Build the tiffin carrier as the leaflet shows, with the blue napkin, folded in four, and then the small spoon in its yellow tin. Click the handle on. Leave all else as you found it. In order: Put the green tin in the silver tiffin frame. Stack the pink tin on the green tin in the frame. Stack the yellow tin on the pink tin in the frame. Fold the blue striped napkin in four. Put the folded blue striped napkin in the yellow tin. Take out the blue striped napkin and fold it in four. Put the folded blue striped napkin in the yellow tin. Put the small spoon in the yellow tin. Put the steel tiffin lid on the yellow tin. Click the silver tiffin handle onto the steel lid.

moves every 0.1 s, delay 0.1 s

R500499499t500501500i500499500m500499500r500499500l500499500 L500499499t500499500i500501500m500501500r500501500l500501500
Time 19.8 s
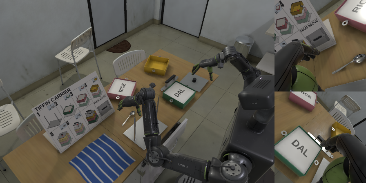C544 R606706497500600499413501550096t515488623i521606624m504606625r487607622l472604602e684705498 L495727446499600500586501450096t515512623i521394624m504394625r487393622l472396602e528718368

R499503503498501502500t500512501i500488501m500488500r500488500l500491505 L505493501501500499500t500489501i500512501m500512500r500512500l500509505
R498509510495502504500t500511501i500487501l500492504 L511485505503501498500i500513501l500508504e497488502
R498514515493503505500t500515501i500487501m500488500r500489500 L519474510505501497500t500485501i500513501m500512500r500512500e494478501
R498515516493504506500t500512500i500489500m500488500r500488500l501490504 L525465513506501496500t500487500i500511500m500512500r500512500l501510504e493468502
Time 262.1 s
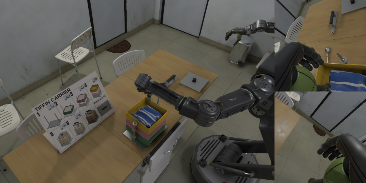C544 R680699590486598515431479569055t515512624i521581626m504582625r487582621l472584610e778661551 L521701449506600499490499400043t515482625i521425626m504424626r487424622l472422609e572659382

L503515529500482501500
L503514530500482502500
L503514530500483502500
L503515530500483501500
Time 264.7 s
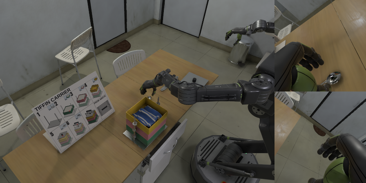C544 R680699590486598515431479569055t515512624i521581626m504582625r487582621l472584610e779661550 L525748504500600500585500448042t515482625i521425626m504424626r487424622l472422609e563670422

hold
hold
L501508499
L501517499
L500524498e501510509
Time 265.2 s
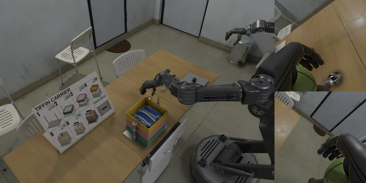C544 R680699590486598515431479569055t515512624i521581626m504582625r487582621l472584610e779661550 L525750504500600500585500448042t515482625i521425626m504424626r487424622l472422609e564672423

L499526498
L500523498500500500500
L501518499
L500509499
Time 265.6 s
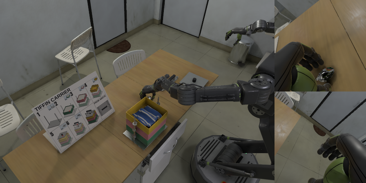C544 R680699591486598515431479569055t515512624i521581626m504582625r487582621l472584610e779661551 L524760504501600500585499448042t515482625i521425625m504424625r487424622l472422609e564676425

hold
Li501498500
hold
Lm499499500
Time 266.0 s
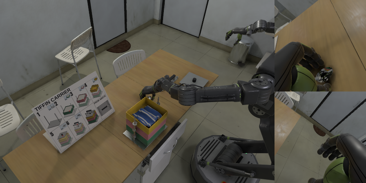C544 R680699590486598515431479569055t515512624i521581626m504582625r487582621l472584610e778661551 L524760504500600501586500448042t515482624i521425625m504425625r487424622l472422609e564677425

L501504498
L501503498
L501502498
L501501498t501495500i500504501m500504501r500505500l500505500
L501500498i500504500m500504500
Lt500495500i500505500m500505500r500505500l500505500
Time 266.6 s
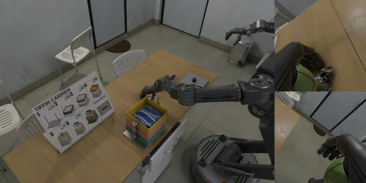C544 R680699590486598515431479569055t515512624i521581626m504582625r487582621l472584610e779661551 L524760504500600500585500448039t515480625i521426626m504426626r487426622l472424609e564676425

Lt500496500i500507500m500506500r500506500l500505500
Lt500496500r500506500l500505500
Lt500496500i500506500m500505500r500506500l500505500
Lt500495500i500508500m500506500r500506500l500505500
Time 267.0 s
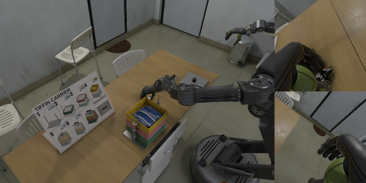C544 R680699590486598515431479569055t515512624i521581626m504582625r487582621l472584610e779661551 L524760504500600500585500448028t515474625i521431626m504433626r487433622l472431609e564676425

L501500498t500495500i500508500m500506500r500506500l500505500
Lt499500500i500508499m500506500r500506500l501505500
Li500509499m500506500r500506500l501506500
Li500508499m500506499r500506500l500505500
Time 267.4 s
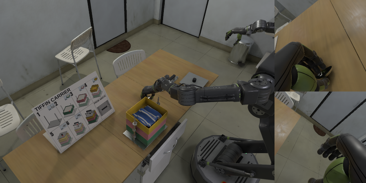C544 R680699591486598515431479569055t515512624i521581626m504582625r487582621l472584610e779661551 L525760504500600500585500448018t515472625i521439626m504439626r487440622l472437609e564676425

Lt500501500m500506500r500506500l500505500
Li500506500m501506500r500506500l500505500
Li500505500m501505500l500505500
Lt501494499i500501499m500500499r500503499l500506500
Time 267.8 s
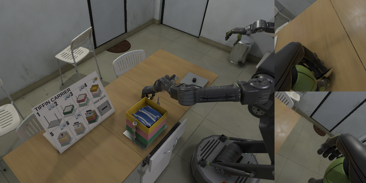C544 R680699590486598515431479569055t515512624i521581626m504582625r487582621l472584610e779661551 L525760504500600500585500448012t515473625i521446626m504446626r487448622l472443609e564676425

L500500499t501488497i499502498m500500498
Lt501483495i499504497m500501498
Lr500501500
Lt500495499i500504499r501502499l500501500
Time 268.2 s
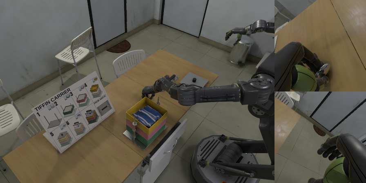C544 R680699590486598515431479569055t515512624i521581626m504582625r487582621l472584610e779661551 L525761503501600500585499448002t516465623i520448624m504447624r487449622l472448609e564676425

L500500499r501503499
hold
Lt500494499i500504499m500502501r500502499l500501500
Lt500492498i500505498m500502500
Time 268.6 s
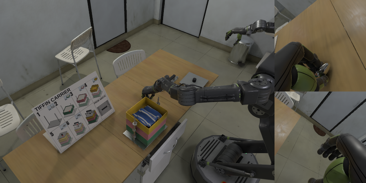C544 R680699590486598515431479569055t515512624i521581626m504582625r487582621l472584610e779661551 L525761503501600500585500448003t516466623i521449625m504448624r488450621l472449609e564676425

Lt500491497
Lt500489497i499506498m500502499r500502499
hold
Lt500489497i499507498l500501500
